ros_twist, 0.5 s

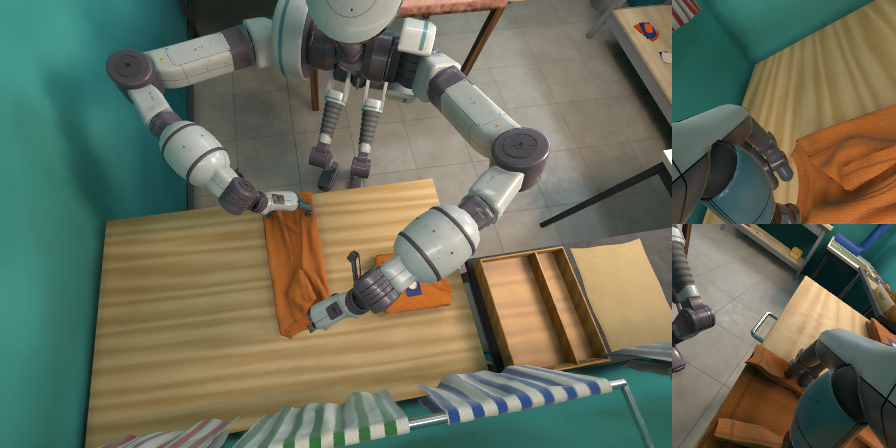R 598 -99 804, -1 0 -100, -40 92 0, 116, tips 21 -10 153, 30 126 155, 5 126 154. L 903 128 902, 0 0 -100, -69 72 0, 27, tips 21 -34 153, 30 -81 154, 6 -82 155. Base. Camera 952 138 1814, -33 -5 -94, -25 97 3

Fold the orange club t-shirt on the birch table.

right_twist: {linear: {x: -0.044, y: -0.020, z: 0.000}, angular: {x: 0.00, y: 0.00, z: 0.00}}
right_gripper: {position: 0.119}
right_thumb: {thumb_x: 0.000, thumb_y: 0.000, thumb_z: 0.000}
right_index: {index_x: 0.000, index_y: 0.002, index_z: -0.001}
right_middle: {middle_x: 0.001, middle_y: 0.002, middle_z: 0.000}
left_twist: {linear: {x: 0.000, y: 0.000, z: 0.000}, angular: {x: 0.00, y: 0.00, z: 0.00}}
left_gripper: {position: 0.027}
left_thumb: {thumb_x: 0.000, thumb_y: 0.000, thumb_z: 0.000}
left_index: {index_x: 0.000, index_y: 0.000, index_z: 0.000}
left_middle: {middle_x: 0.000, middle_y: 0.000, middle_z: 0.000}
cmd_vel: {linear: {x: 0.000, y: 0.000}, angular: {z: 0.000}}
